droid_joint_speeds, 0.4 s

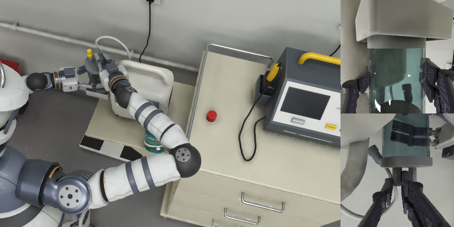R joints 132 66 60 126 -143 -17 66, 483 -125 281, 73 63 -28, -65 76 1, 14. L joints 64 25 115 101 -138 -23 15, 493 -105 166, 51 -84 -17, 86 52 0, 77. Torso joints 428. Camera -163 -435 1132, 50 3 -86, 21 -97 9

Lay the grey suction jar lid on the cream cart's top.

[-0.04, 0.00, 0.10, 0.07, -0.07, -0.18, 0.10, 1.00, 0.00, 0.00, 0.00, 0.00, 0.00, 0.00, 0.00, 0.50, 0.000]
